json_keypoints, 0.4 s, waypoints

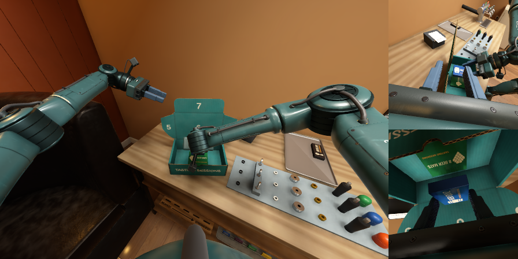R 542 -15 111, 69 -1 -72, 3 100 1, 57. L 628 136 302, -1 -91 -41, -100 2 -1, 40. Base. Camera 117 0 512, 81 0 -59, 0 -100 0
{"right": {"points": [459.0, -13.6, 197.7, 541.2, -53.3, 110.7, 543.2, 23.9, 111.7]}, "left": {"points": [629.8, 245.3, 350.8, 598.2, 136.3, 301.8, 658.1, 135.2, 302.2]}, "base": [0.0, 0.0, 0.000]}

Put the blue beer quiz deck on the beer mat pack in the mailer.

{"right": {"points": [459.3, -14.6, 133.0, 541.5, -52.6, 46.1, 543.5, 20.8, 47.0]}, "left": {"points": [630.1, 245.2, 351.0, 598.4, 136.1, 302.0, 658.3, 135.0, 302.4]}, "base": [0.1, 0.1, 0.000]}
